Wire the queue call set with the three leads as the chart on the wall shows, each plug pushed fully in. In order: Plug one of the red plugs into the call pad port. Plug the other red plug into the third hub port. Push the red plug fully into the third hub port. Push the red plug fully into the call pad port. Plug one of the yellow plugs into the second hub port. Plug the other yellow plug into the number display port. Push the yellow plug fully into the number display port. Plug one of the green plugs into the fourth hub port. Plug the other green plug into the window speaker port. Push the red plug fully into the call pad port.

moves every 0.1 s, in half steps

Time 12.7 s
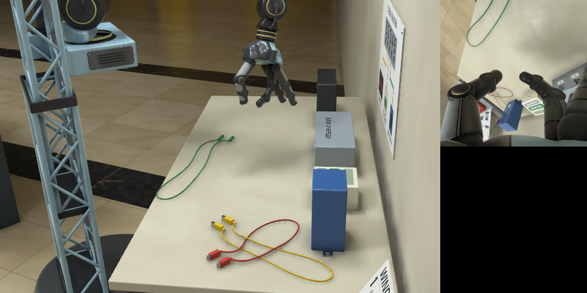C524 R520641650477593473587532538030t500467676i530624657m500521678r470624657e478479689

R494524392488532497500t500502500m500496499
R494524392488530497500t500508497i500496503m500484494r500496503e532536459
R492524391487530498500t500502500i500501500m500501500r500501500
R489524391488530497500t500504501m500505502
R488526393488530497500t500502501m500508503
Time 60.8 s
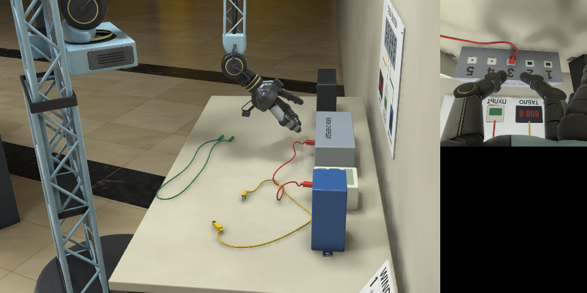C524 R554672673571570489515500599024t500476676i530625657m500522678r470624657e501508698

R510534492496506488500e529556517
R507520497499504494500e516532508
hold
hold
hold
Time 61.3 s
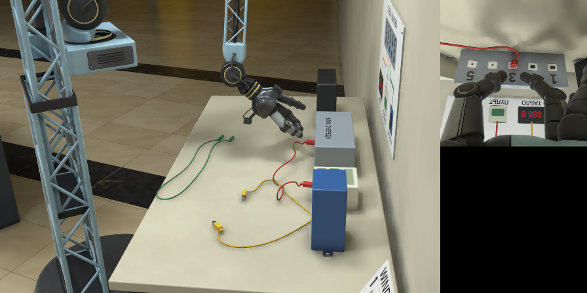C524 R556675673573567487518500598024t500476676i530625657m500522678r470624657e505515700

hold
R501502498
R513508499
R524514500
R528524497
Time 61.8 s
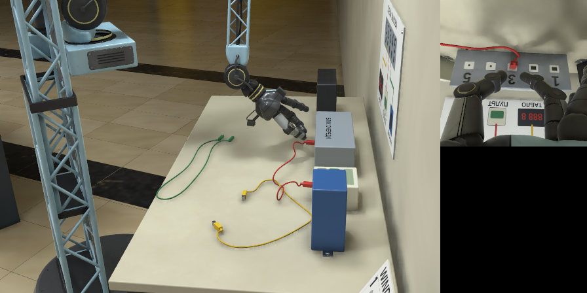C524 R559677673573567487518500598024t500476676i530625657m500522678r470624657e506517700

R524530497
R514530500
R504526501
R500520500
R498514499
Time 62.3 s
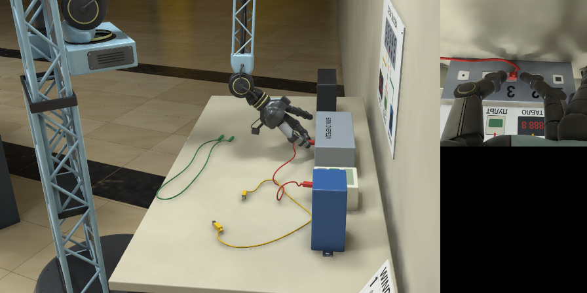C524 R562685672573567487518500598024t500476676i530625657m500522678r470624657e509524700

R500506500
hold
hold
Rt500502500m500498500
Rt500505500m500495500
hold
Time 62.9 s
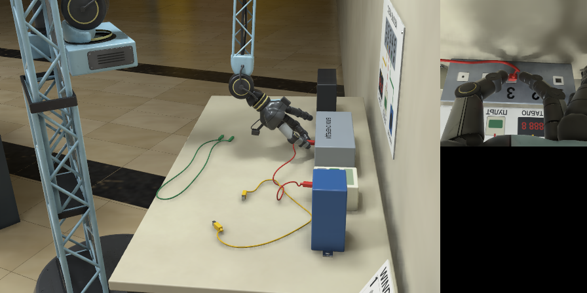C524 R562685672573567487518500598018t500478676i530625657m500519678r470624657e509525700

Rt500505500m500495500
Rt500505500m500495500
Rt500499500m500495500
Rt500509496i500497503m500485494r500497502
Rt500520491i500493506m500471485r500493506
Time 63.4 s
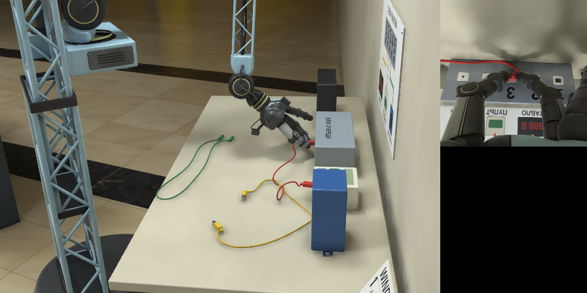C524 R562685672573567487518500598011t500481676i530623658m500515678r470622658e509525700

Rt500528486i500493506m500461476r500492506
Ri500492506r500492506
Rt500528486i500492506r500492506
Ri500492506r500492505
Rt500527487i500492505r500492505
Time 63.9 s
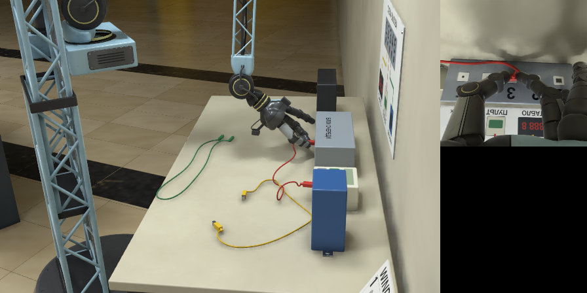C524 R562685672573567487518500598009t500482675i530611668m500514677r470610668e509525700

Ri500509493m500461477r500508494
Ri500515489r500513491
Ri500515489r500512491
Ri500508493r500508493
Rr500506495
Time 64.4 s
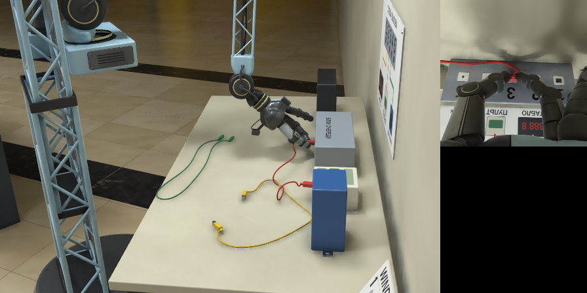C524 R562685672573567487518500598009t500482675i530624657m500514677r470623658e509525700

Ri500502498r500504497
Ri500504496
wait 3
R498500499
R499500494
R500500493
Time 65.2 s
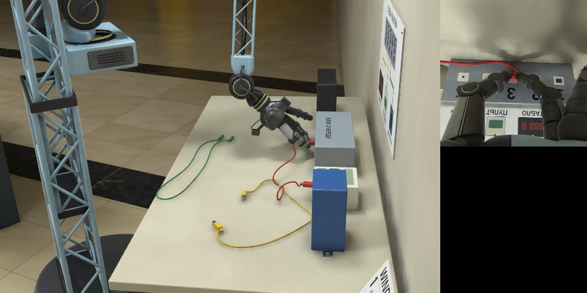C524 R562685672573567487518500598009t500482675i530625657m500515677r470626656e509525700

R503500492
R504500493
R507498493
R510498492
R513498492
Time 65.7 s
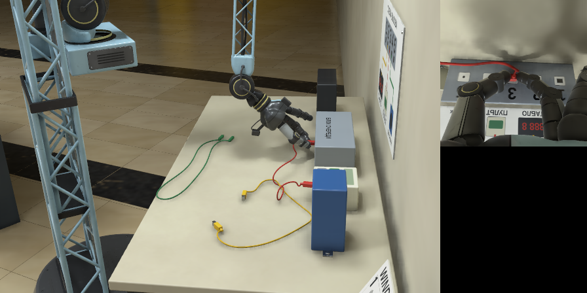C524 R562685671573567488517500599009t500483675i530625657m500515677r470626656e509525699

R516500491
hold
R514498493
hold
R512498493
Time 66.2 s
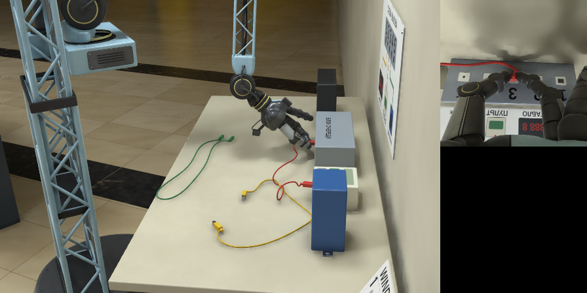C524 R563685671573568488517500599009t500483675i530625657m500515677r470626656e509525699

R509498497
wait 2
Rt500520491i500502498m500469484
Rt500507497i500501499m500489496
R508500496t500499500i500501500m500499500
Rm500499500
Rt500499500m500499500
